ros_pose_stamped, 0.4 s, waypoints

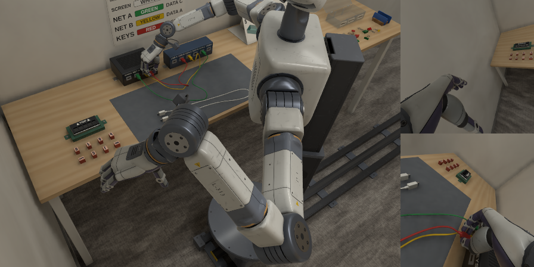R 570 -385 67, 1 1 -100, 77 64 2, 10, tips 15 34 124, 24 59 125, 6 59 125, -10 42 56, -22 42 51. L 397 484 478, 0 0 -100, -100 0 0, 96, tips 15 12 123, 21 -106 124, 4 -106 125, -13 -107 122, -28 -104 102. Base. Camera 243 875 1097, 4 -66 -75, -99 -10 4
right_pose: {position: {x: 0.5695, y: -0.3850, z: 0.0674}, orientation: {x: 0.425, y: 0.905, z: 0.008, w: 0.004}}
right_gripper: {position: 0.0102}
right_thumb: {thumb_x: 0.0146, thumb_y: 0.0340, thumb_z: 0.1244}
right_index: {index_x: 0.0239, index_y: 0.0591, index_z: 0.1252}
right_middle: {middle_x: 0.0062, middle_y: 0.0593, middle_z: 0.1250}
right_ring: {ring_x: -0.0098, ring_y: 0.0421, ring_z: 0.0562}
right_little: {little_x: -0.0220, little_y: 0.0419, little_z: 0.0511}
left_pose: {position: {x: 0.3974, y: 0.4839, z: 0.4775}, orientation: {x: 0.707, y: -0.707, z: 0.000, w: 0.001}}
left_gripper: {position: 0.0960}
left_thumb: {thumb_x: 0.0150, thumb_y: 0.0120, thumb_z: 0.1231}
left_index: {index_x: 0.0211, index_y: -0.1057, index_z: 0.1242}
left_middle: {middle_x: 0.0040, middle_y: -0.1062, middle_z: 0.1253}
left_ring: {ring_x: -0.0126, ring_y: -0.1069, ring_z: 0.1215}
left_little: {little_x: -0.0281, little_y: -0.1044, little_z: 0.1022}
base: {forward: 0.0000, left: 0.0000, turn_left: 0.000}

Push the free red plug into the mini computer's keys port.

right_pose: {position: {x: 0.5577, y: -0.4141, z: 0.0518}, orientation: {x: 0.428, y: 0.903, z: 0.020, w: 0.008}}
right_gripper: {position: 0.0000}
right_thumb: {thumb_x: 0.0184, thumb_y: 0.0609, thumb_z: 0.1130}
right_index: {index_x: 0.0217, index_y: 0.0469, index_z: 0.1208}
right_middle: {middle_x: 0.0054, middle_y: 0.0465, middle_z: 0.1187}
right_ring: {ring_x: -0.0099, ring_y: 0.0419, ring_z: 0.0565}
right_little: {little_x: -0.0217, little_y: 0.0420, little_z: 0.0509}
left_pose: {position: {x: 0.3965, y: 0.4829, z: 0.4783}, orientation: {x: 0.707, y: -0.707, z: 0.000, w: 0.000}}
base: {forward: 0.0001, left: 0.0001, turn_left: 0.000}
